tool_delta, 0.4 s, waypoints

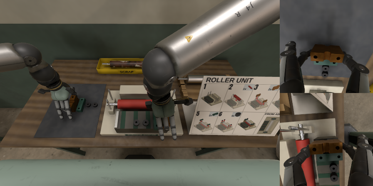R 109 456 197, 27 96 0, 0 0 -100, 73, tips 0 -47 145, 23 87 141, 0 44 146, -23 86 142. L -371 547 315, -1 100 -1, 0 1 100, 73, tips 0 48 145, 23 -86 142, 0 -43 146, -23 -87 141. Base. Head 0 55. Camera 559, 0 82 57, 100 0 0

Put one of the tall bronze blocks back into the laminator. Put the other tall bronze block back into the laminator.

R500500500500500500484t500528496i500500500m500455487r500494502 L500502499499500500485t500471496i500506502m500545486r500507504 B500501500 E501500
